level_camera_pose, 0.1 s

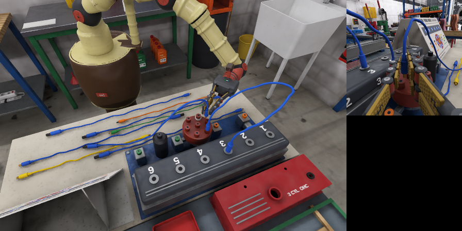R 119 489 450, -56 1 -83, -83 1 56, 12. Base. Camera 659, -2 76 65, 100 2 0
R530622363444501417417501556012 B500500500

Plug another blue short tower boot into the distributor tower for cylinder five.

R530622362444501417417501556000
